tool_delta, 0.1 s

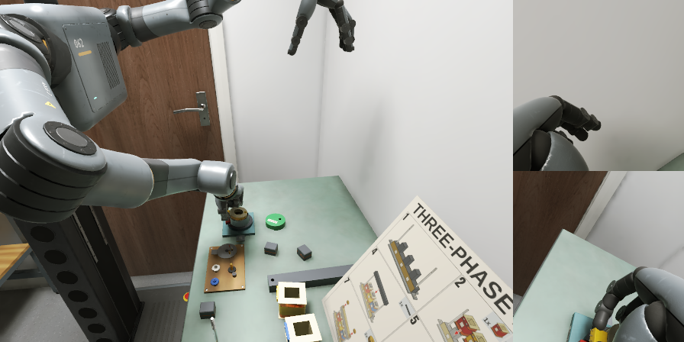R -113 503 648, -7 100 3, 20 -2 98, 3, tips 17 32 107, 25 58 109, 6 45 63, -13 42 57. L 130 65 631, 0 100 -1, -100 0 -8, 96, tips 17 13 122, 29 -106 123, 6 -107 125, -18 -107 121. Camera 550, -3 49 87, 100 6 0

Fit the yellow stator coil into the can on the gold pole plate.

R498501502499497499497t502511496i499490494m500500500r500500500 L500500500
